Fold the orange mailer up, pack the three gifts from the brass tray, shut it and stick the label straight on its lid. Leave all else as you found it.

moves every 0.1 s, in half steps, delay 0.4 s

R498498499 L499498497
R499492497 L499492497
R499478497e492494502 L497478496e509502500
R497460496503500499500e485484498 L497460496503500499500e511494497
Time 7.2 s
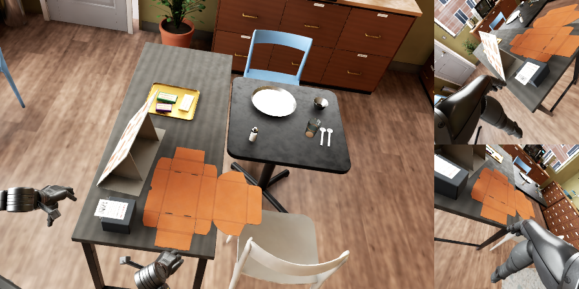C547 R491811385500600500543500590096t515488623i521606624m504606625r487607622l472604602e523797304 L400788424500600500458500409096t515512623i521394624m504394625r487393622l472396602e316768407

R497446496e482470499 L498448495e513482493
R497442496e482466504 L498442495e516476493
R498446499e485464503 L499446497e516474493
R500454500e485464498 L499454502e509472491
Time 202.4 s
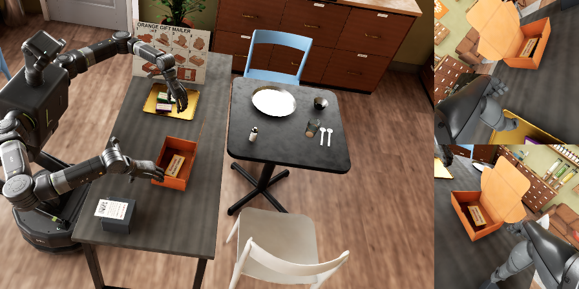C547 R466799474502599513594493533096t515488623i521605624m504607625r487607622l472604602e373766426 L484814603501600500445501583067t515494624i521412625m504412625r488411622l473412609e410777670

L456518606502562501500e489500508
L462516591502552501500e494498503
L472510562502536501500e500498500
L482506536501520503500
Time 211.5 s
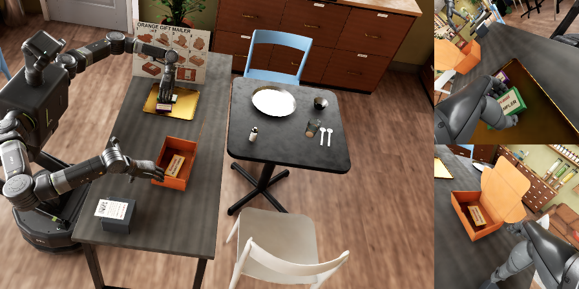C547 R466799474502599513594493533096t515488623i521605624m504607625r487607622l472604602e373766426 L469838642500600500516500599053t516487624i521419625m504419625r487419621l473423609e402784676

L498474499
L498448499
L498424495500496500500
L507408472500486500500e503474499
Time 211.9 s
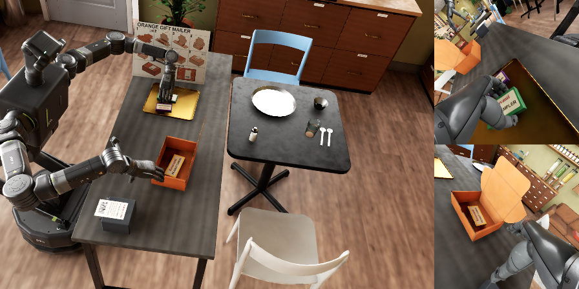C547 R466799474502599513594493533096t515488623i521605624m504607625r487607622l472604602e373766426 L469837642500600500516500599053t515487624i521420625m504419625r487419621l473423609e402784676

L517408445500474500500e510476494
L529432415500458500500e514482492
L537464397500446500500e518490489
L541482390500440500500
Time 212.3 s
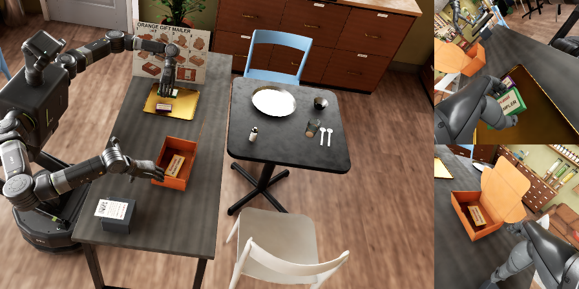C547 R466799474502599513594493533096t515488623i521605624m504607625r487607622l472604602e373766426 L470823640500600500511500599053t515487624i521420625m504419625r487419621l473423609e401780676

L542484388500438500500
L541482386499436497500
L541484386499438497500
L540486387499438497500
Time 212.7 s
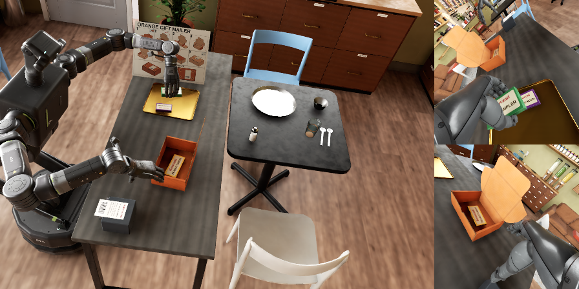C547 R466799474502599513594494533096t515488623i521605624m504607625r487607622l472604602e373767426 L477814620500600500476500597053t515487624i521420625m504419625r487419621l473423609e405777674

L541486386500438500500e558474441
L542486384500438500500e564466426
L539486382501442498500e569470410
L527490382501452498500e563478405
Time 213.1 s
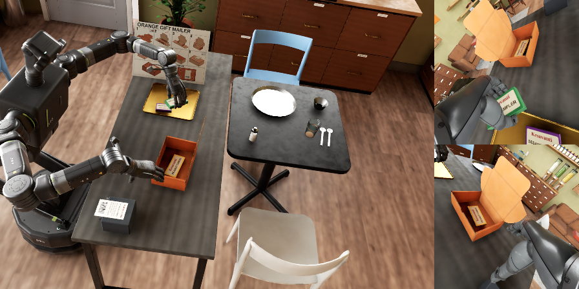C547 R466799474502599513594493533096t515488623i521605624m504607625r487607622l472604602e373766426 L486811597500600500437500577053t515487624i521420625m504419625r487419621l473423609e414775666

L516494378499462497500
L501500379499476497500
L489506377501486498500
L483506380500492500500e533490397
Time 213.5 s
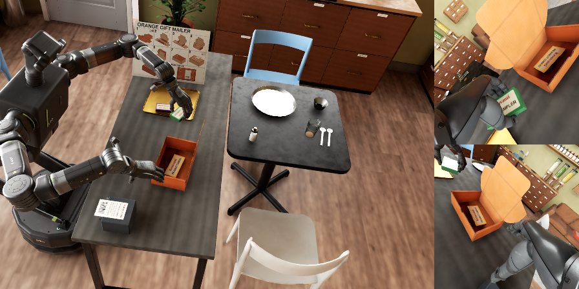C547 R466799474502599513594494533096t515488623i521605624m504607625r487607622l472604602e373766426 L493809576500600500413500550053t515487624i521420625m504419625r487419621l473423609e424770654

L483506380500492500500
L483506383499492497500
L484518386501494498500
L493546407500496500500e507520405
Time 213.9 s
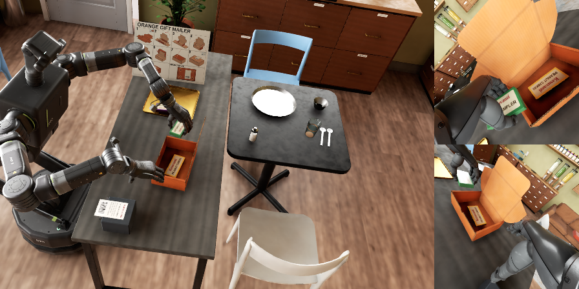C547 R466799474502599513594493533096t515488623i521605624m504607625r487607622l472604602e373766426 L492810547500600500406500535053t515487624i521420625m504419625r487419621l473423609e436767627

L503578433498496499500e503536429
L510590466
L513584489
L508558502
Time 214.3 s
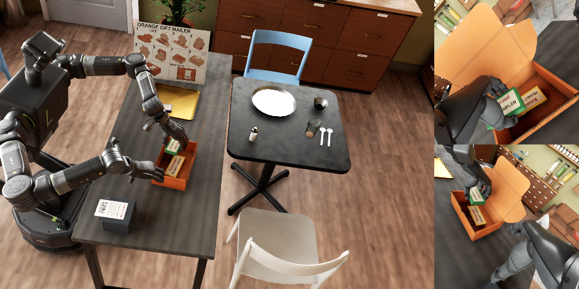C547 R466799474502599513594493533096t515488623i521605624m504607625r487607622l472604602e372766426 L490813525500600501405500531053t515487624i521420625m504419625r487419621l473423609e438767610

L501536503500500500500
L499514502
L499508502
hold
